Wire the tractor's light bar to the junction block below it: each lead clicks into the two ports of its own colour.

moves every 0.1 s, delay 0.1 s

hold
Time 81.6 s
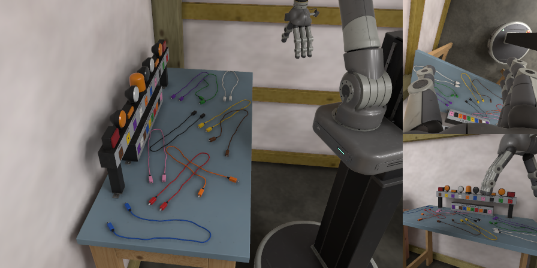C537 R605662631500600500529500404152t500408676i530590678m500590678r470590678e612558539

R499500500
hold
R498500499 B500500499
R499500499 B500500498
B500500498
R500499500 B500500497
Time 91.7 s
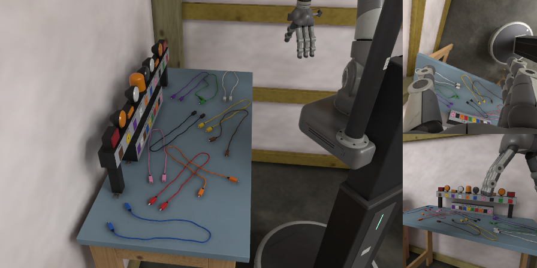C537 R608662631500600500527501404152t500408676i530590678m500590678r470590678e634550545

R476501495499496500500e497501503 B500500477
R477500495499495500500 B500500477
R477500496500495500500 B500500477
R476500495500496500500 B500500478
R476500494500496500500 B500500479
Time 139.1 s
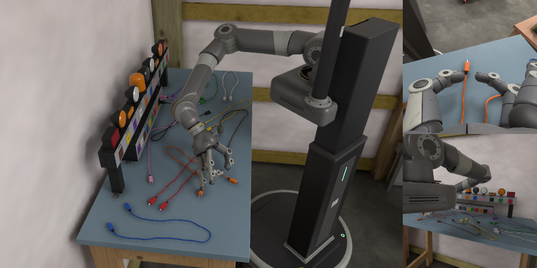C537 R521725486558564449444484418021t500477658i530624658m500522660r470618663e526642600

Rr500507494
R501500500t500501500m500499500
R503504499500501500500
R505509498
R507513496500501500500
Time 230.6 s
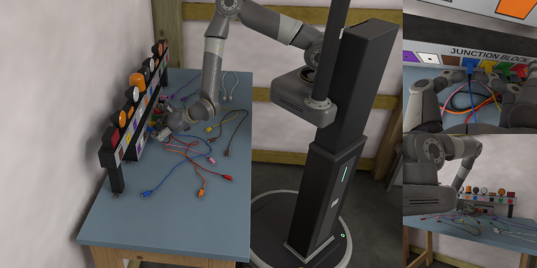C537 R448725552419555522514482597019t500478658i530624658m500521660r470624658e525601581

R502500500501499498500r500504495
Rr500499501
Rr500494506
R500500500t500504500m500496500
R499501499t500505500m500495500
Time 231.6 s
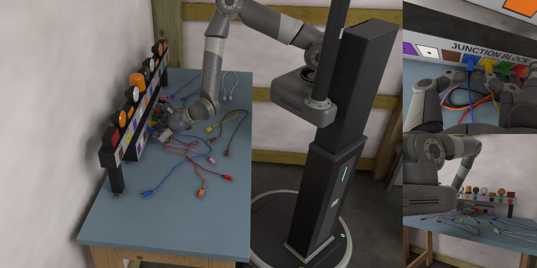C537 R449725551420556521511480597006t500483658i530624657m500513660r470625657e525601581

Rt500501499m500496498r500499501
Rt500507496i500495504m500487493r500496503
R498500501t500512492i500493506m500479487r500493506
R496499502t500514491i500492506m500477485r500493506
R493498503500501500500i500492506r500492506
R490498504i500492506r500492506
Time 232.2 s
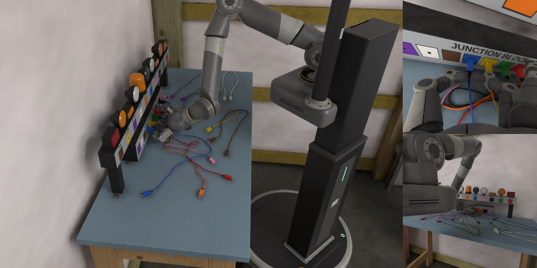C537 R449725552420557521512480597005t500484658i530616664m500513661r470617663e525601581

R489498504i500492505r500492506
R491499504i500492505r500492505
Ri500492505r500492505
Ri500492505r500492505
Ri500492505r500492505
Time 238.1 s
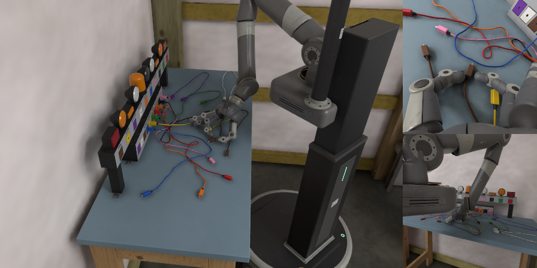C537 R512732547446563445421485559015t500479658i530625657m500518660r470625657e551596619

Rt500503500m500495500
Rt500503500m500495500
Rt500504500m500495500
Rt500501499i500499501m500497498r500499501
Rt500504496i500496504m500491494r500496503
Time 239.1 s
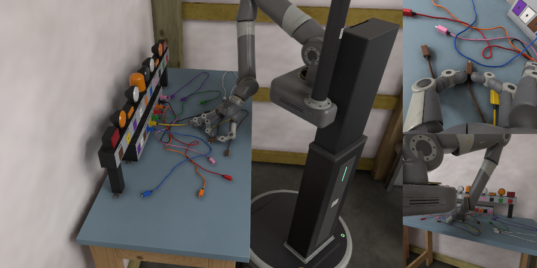C537 R511732547446563445421484559006t500483658i530616665m500512659r470617663e551596619

R501492499500502500500i500492505m500486492r500492506
R500486500500505500500i500492505r500492505
R499481500500507500500i500495503r500492505e506481492
R500482499500507500500i500494503r500492504e505482492
R500487499500505500500r500492504e504488495
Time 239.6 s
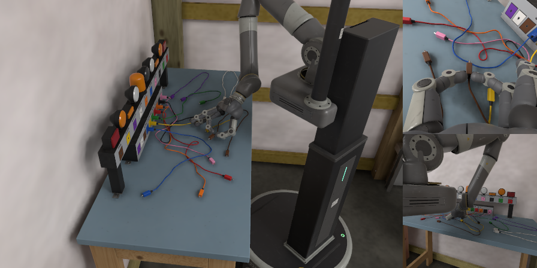C537 R511725547442564449426484565006t500483658i530606671m500512660r470606671e554588616

R500494501500503500500e502495498
R500498501i500495502r500494503
Ri500495502r500494503
hold
R499500499i500496502
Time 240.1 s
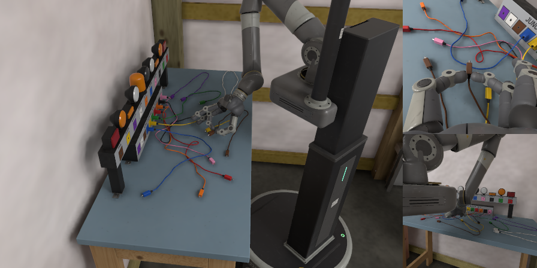C537 R511723547440564452429484568006t500483658i530598675m500512660r470596676e555586615

R495499497499501500500
R490497494499502500500
R481494489500504500500
R473492483500506500500
R466489477500508500500e481491471
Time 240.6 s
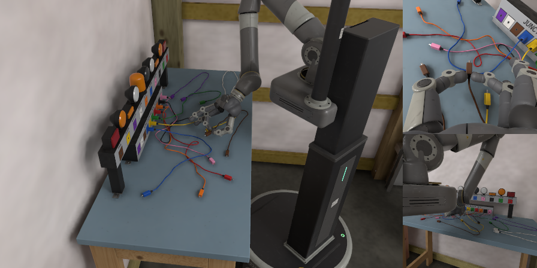C537 R505721543438563454432485572006t500483658i530594677m500512660r470595676e551585610

R460487474500510500500e479488463
R458485472500511500500e481488460
R459484471500511500500e483487459
R461482470500511500500e486486456
R465481468500512500500
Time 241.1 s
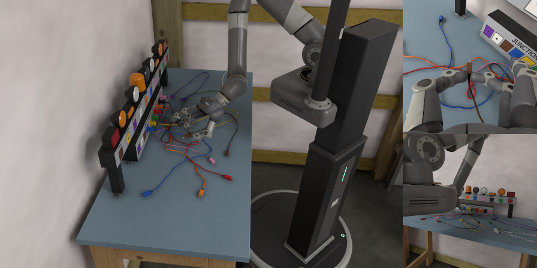C537 R482713528431564466447486583006t500483658i530594677m500512660r470595677e541579588

R476479465500513500500
R488478465499513500500
R499481471499514500500
R505487480500515500500
R504496494500514500500
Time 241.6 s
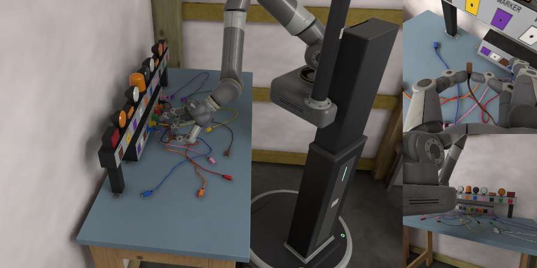C537 R474703511425564483469488594006t500483658i530594677m500512660r470595677e540571564

R498506509500514501500
R488516524500515500500
R479522533500515500500
R475525537499514500500
R475526538499514500500
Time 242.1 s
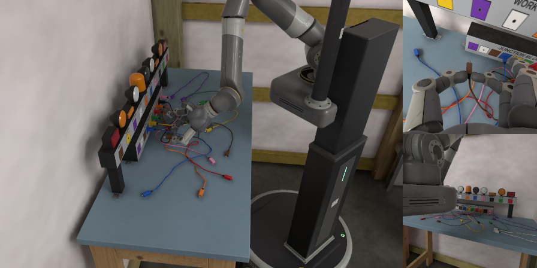C537 R468710521423564504496489599006t500483658i530594677m500512660r470594677e533579562

R476524535500513501500
R476521529500510501500
R478517522500507500500
R482513515500505500500
R487508507m500484491
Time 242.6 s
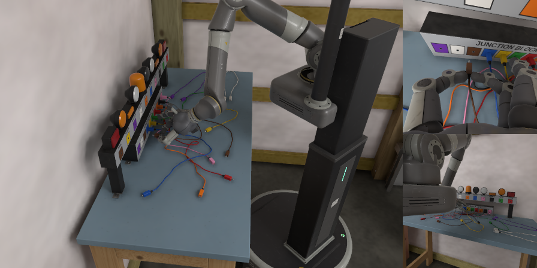C537 R455722538425563519516490598006t500483658i530594677m500512660r470595677e527590565

R492504501m500486492
R496501500m500484491
Rt500510494
hold
hold
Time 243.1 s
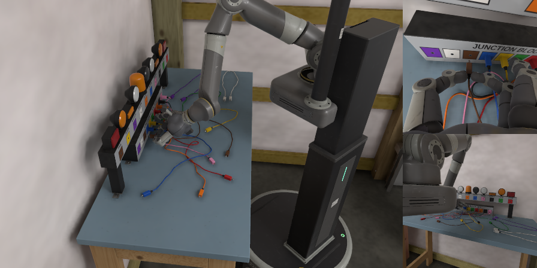C537 R452723539425563520517490598006t500483658i530594677m500512660r470595676e526592565

R498499501
R496500501501500501500
R494500502
R492500502502499501500
R492500503502499504500
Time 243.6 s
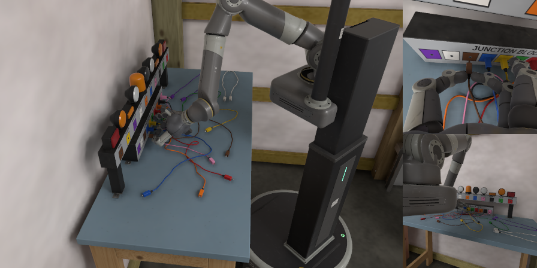C537 R450723539425562521518489598006t500483658i530594677m500512660r470596676e525593564

R494500502502499507500
R496501501502499508500
R497500500502498507500
hold
R497499500501499502500
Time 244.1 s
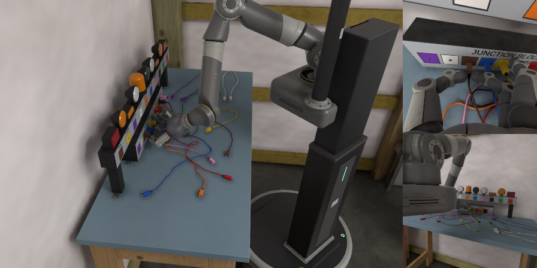C537 R448724540418553521518488598006t500483658i530594677m500512660r470596676e523598564

hold
hold
R496499501t500512493m500482489r500499500
R494499501t500514492m500479487
R491500502
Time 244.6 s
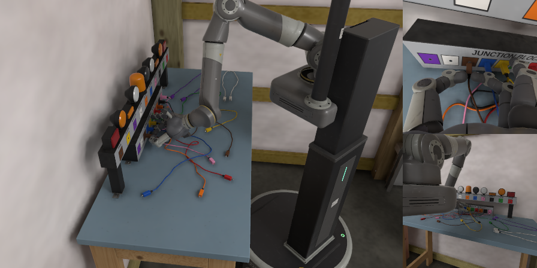C537 R447724540418552521518488598006t500483658i530594677m500512660r470596676e523598564

R488500503r500498501
R488500503
R488500503
R488501504
hold
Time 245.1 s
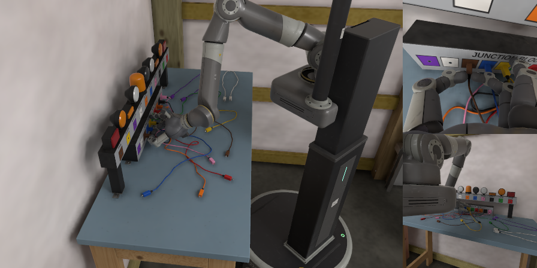C537 R446724540418552521518488598006t500483657i530594676m500513660r470597675e522599564

hold
R495500501
R500499500t500510495i500505497m500482490r500504498
R500499500t500502498i500513493m500495496r500515491
R501499500t500495500i500525485m500506499r500522487
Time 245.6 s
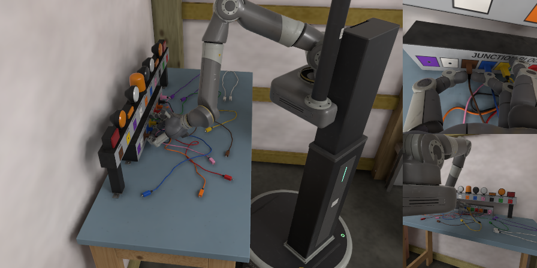C537 R446724540417552521518488598006t500483658i530596676m500512660r470598675e522599564

R503496499t500494500m500509500r500522486
R508492499500499499500t500493501i500516489m500510501r500520485
R516486499500496498500t500496501i500510492m500505501r500509492
R522482502500493497500
R526484511500488495500
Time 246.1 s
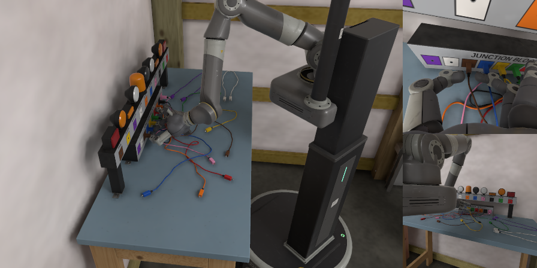C537 R451719540417554518513488598021t500477658i530623659m500521660r470623658e527591566

R528489522501485492500r500504496
R531495533501484491500r500505496
R533500539501483491500
R534502542501483491500
R534502543501483491500r500501499
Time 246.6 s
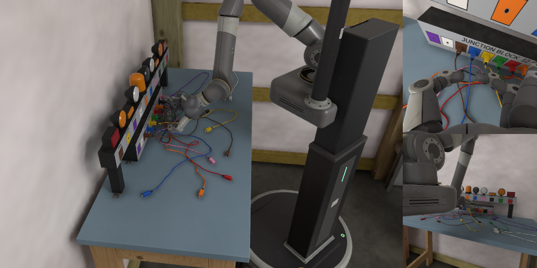C537 R467715555424565496483486597021t500477658i530625657m500521660r470625657e542577587

R532502541502484492500
R530502539502485494500
R528502536501486495500
R526502533501487496500
R524502530501488497500
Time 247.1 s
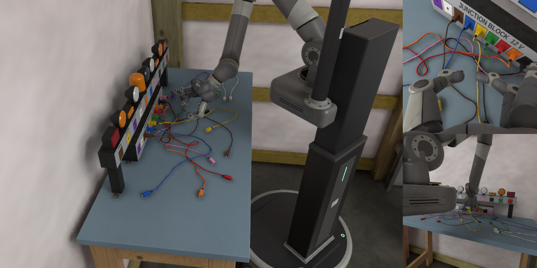C537 R484716575436574479455486588021t500477658i530625657m500521660r470625657e562574610

R517501523501491498500e531506529
R511501516501494499500e521505519
R507501510500496499500e518507517
R507501509500496499500e519508518
R508500510500496500500e521509518
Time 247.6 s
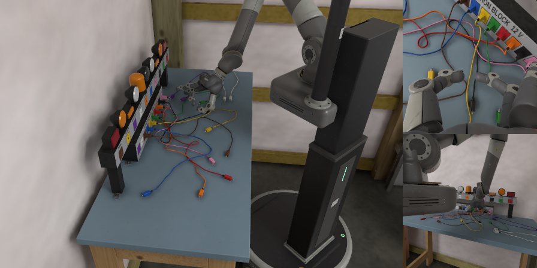C537 R492717585441576471442486580021t500477658i530625657m500521660r470625657e576577622

R508500510500496500500e523511519
R508501509500496499500e525513520
R508501509500496499500e526514520
R507500511500496500500e522511516
R507500512500496501500e512503506
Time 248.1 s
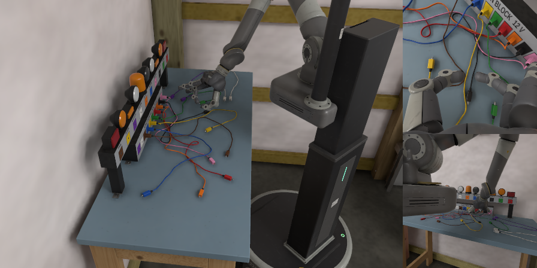C537 R497717591444577467436486576021t500477658i530625657m500521660r470625657e588583632

R509501511500495501500e501495497
R510501510500495500500e494490491
R510501511500495500500e492490490
R510501511500495500500e492492491
R509501511500495500500e493493493
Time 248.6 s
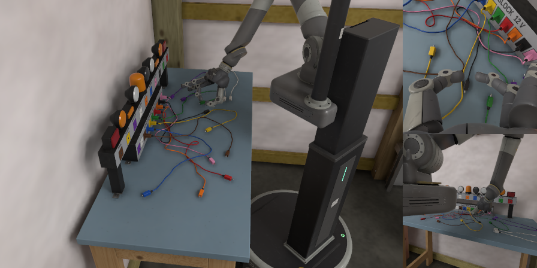C537 R502717597447576463430485570021t500477658i530625657m500521660r470625657e587579629

R510501513500494500500e494495494
R519502524499490501500e493497495
R528503537498485502500e494503500
R533505542497482502500e499512509
R534507542496482502500e503520516
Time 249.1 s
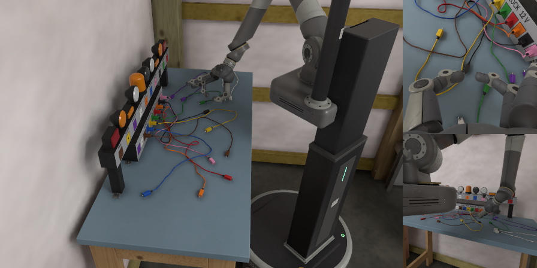C537 R512718611454574451418484555021t500477658i530625657m500521660r470625657e585580629

R533508542495482502500e504527520
R533509541494482502500e504533522
R531510539494483502500e504536521
R529510536494484502500e503537519
R521508526496488501500e501529514
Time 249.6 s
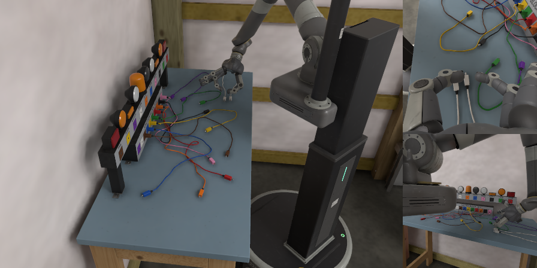C537 R531723633471566431405484526021t500477658i530625657m500521660r470625657e587597640

R513505517497492500500e501520509
R506502507
hold
hold
hold
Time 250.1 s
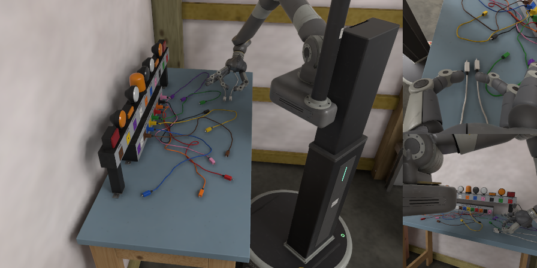C537 R536725639478563426403485516021t500477658i530625657m500521660r470625657e588603642

hold
hold
R499504497502501500500
R498509494504502500500
R498513492505502500500
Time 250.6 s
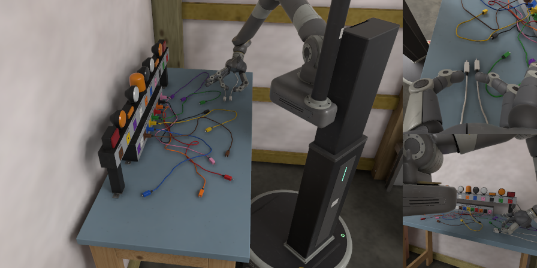C537 R536727638477565428403484517021t500477658i530625657m500521660r470625657e587602642

R498515491505502499500
R499513494504502499500
R499508498
R500503499
hold
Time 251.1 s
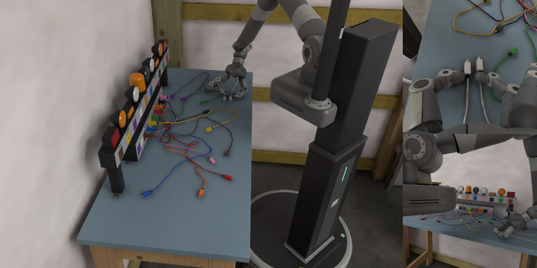C537 R535732635475569432403484519021t500477658i530625657m500521660r470625657e585601641

R500500500t500501500
hold
Rt500504499m500496500
Rt500505500m500495500
Rm500495500
Rt500504500m500495500
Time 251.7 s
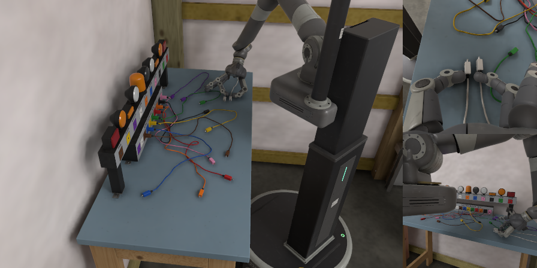C537 R535732635476569432403484519013t500481658i530625657m500517660r470625657e585601641

Rt500503500m500495500
Rt500503500m500495500
Rt500504500m500495500
Rt500500499m500499499
Rt500503497i500498501m500494496r500497503
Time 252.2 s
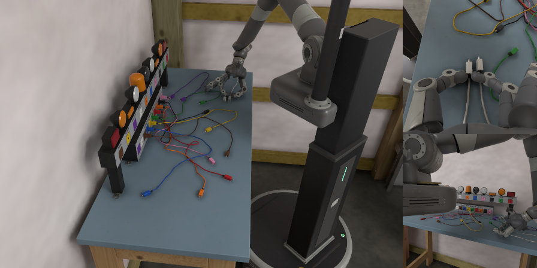C537 R535732636475569432403484519006t500483659i530625657m500513661r470625657e585601641

Rt500506495i500495505m500488492r500493506
Rt500509494i500492506m500485491r500493506
R500496500500501500500i500492506r500492506
R500492500500502500500t500510495i500492506r500492506
R500485500500504500500i500492506r500492506
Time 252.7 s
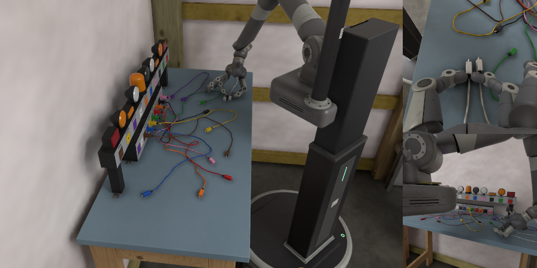C537 R535731635475569433403484520006t500483658i530615664m500512660r470616664e586600640

R500480500500507500500i500492505r500492505e513482495
R501482500500507500500t500510494i500492505r500492505
R501488500499505501500i500492505r500492505
R499494500499503501500i500492505r500492505
R500498500i500492505r500492504
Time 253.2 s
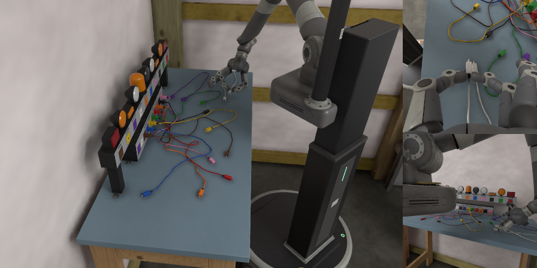C537 R535723635467569435406484530006t500483658i530604672m500512660r470604672e591592638

hold
hold
R497497493i500498501r500496502
R495493484500501499500
R492488471500502499500
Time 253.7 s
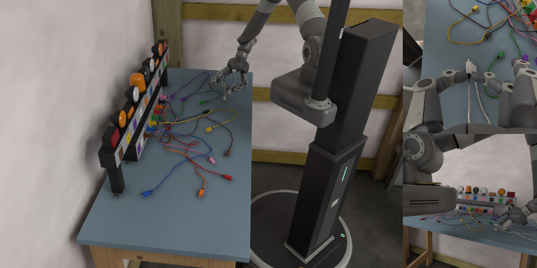C537 R534722632467569436406484531006t500483658i530598676m500512660r470596676e590590637

R489484460500503500500
R487482454500503500500e500473482
R486481452500503500500e500474482
R487481452500503500500e499475480
R487481452500503499500e499476480
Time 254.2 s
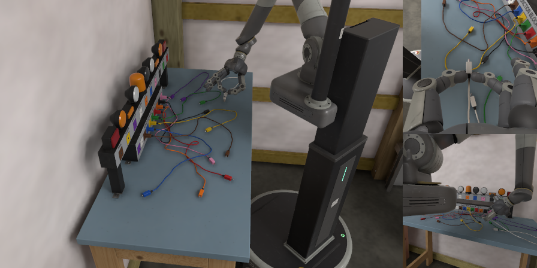C537 R527712607464570438408485537006t500483658i530597676m500512660r470595676e589575626

R486480452499503499500
R486480452499503500500
R486481452500504500500
R486482453500504500500
R484486456498504501500
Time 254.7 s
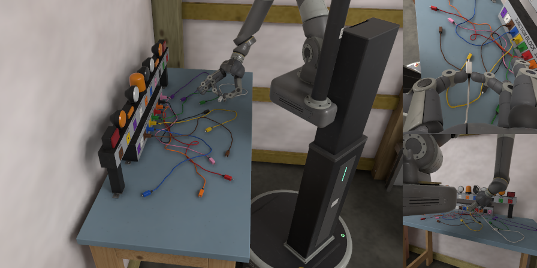C537 R519701580460570441411486543006t500483658i530597676m500512660r470595676e588563614

R480492462497506502500e501501501
R475503472497509504500
R471513481496512506500
R472515488497511506500
R478512493498509504500
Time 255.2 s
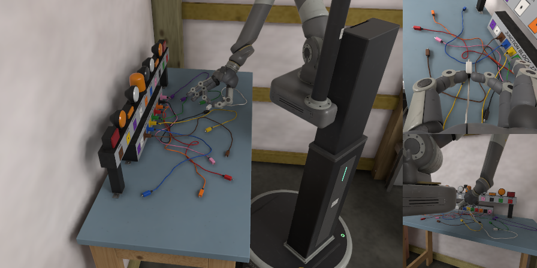C537 R505704565447564445420483558006t500483658i530597676m500512660r470595677e588575625

R483510493498508503500
R483510493498508503500
R483510494499508503500e475510498
R481510493500508502500e460497483
R477509489500510501500e454495476
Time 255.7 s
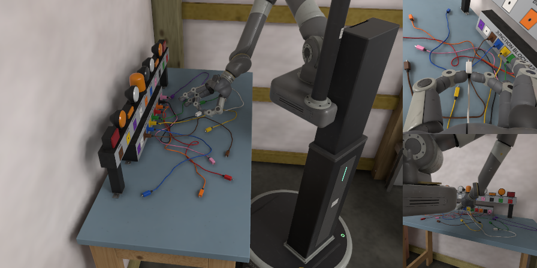C537 R496709561437560452430482569006t500483658i530597676m500512660r470595677e578584629

R475509487500512501500
R474508487500513500500
R472506484500514498500
R470504480501515497500
R468502478501516496500
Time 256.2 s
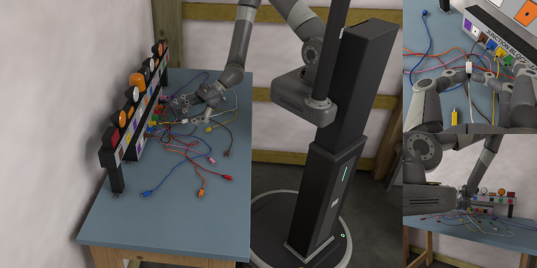C537 R481713552428562468448484584006t500483658i530597676m500512660r470595677e556584614

R467499477501517495500
R466497476500518494500
R468498475499520495500
R471500474500521496500
R473502474500522496500
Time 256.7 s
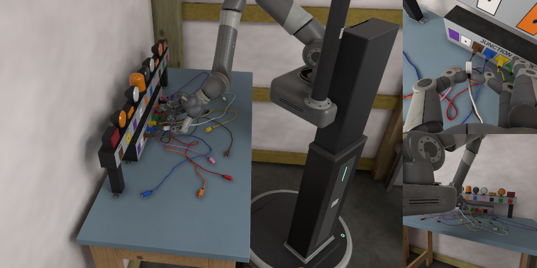C537 R464714539428569493479488597006t500483658i530597676m500512660r470595677e539580585

R477508473500524498500
R482515474501525499500e475517438
R484518480501521500500e479520444
R484517487501515501500e484521459
R485512495501508501500
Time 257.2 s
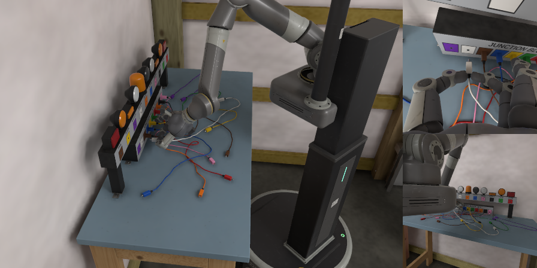C537 R454722528432571520517488598006t500483658i530597676m500512660r470595676e527588556

R488507500
R493503501
hold
hold
hold
R497499502501499501500
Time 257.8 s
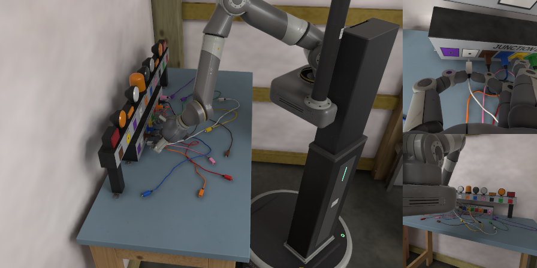C537 R450724528433570522519488597006t500483658i530597676m500512660r470595676e526591555

R494498503502499502500
R492499502502499503500
R491499502502499504500
R493500502502498507500
R495500501503498510500
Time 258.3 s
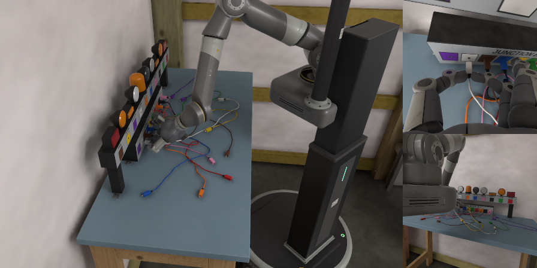C537 R447723529429566523519486597006t500483658i530597676m500512660r470596676e524593554

R497499500502498508500
hold
hold
R496499501t500512493m500482489
R494500501t500514492m500479487
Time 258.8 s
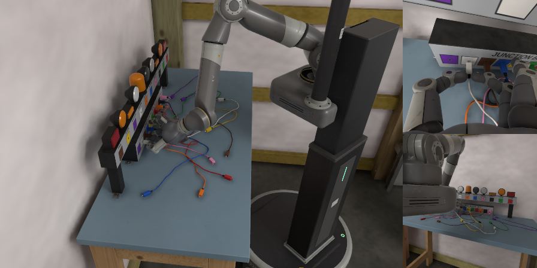C537 R446724529423559523518486597006t500483658i530597676m500512660r470597676e523596553

R491500502m500478487
R489501503i500499500
R488501504
R489500503
R489500503t500514492i500498501
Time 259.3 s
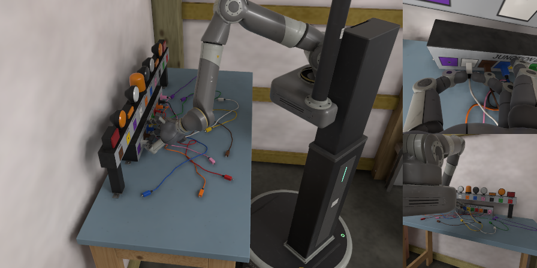C537 R444724529423559523519487597006t500483658i530597676m500513660r470598675e523596553

hold
hold
R495499502501500500500t500512493i500501499m500480488r500499500
R500499500t500505496i500511494m500491494r500511494
R500499500t500497500i500523486m500503499r500516490
R501498500t500494501i500522486m500508500r500516490
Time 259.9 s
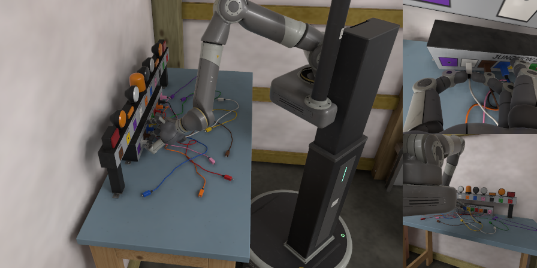C537 R445724529423559523519486597006t500483658i530601673m500513660r470603672e523596553

R503497500t500493501i500516489m500509501r500519486
R506495499t500494500i500510491m500507501r500516487
R511490499499503498500t500497499r500510492
R516486500499507495500r500504497
R518487505497512493500i500503497
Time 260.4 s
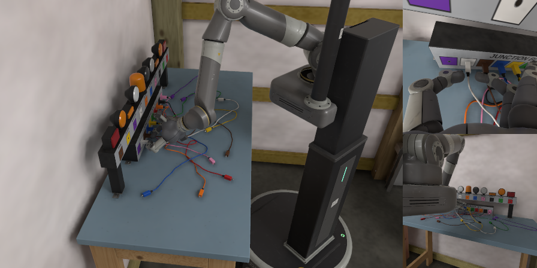C537 R448720529425561525522486597021t500477658i530620661m500521660r470626656e526590552

R519489512495516492500t500500501i500503497
R519494522493521493500i500503497r500499501
R519499530491525493500
R517503536490527495500t500501500i500506495e504494517
R515503541489528496500
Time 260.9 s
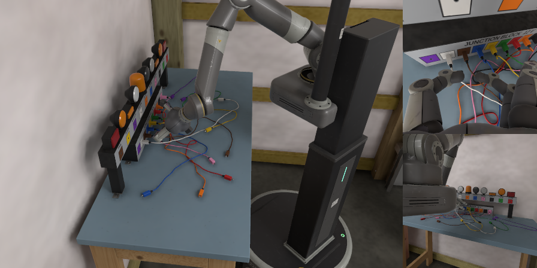C537 R459717540446574540554494584021t500477658i530618663m500521660r470625657e530583556

R515503544488527497500
R514501544488527498500
R513499544488526499500
R511499545487525499500
R511499547486524499500
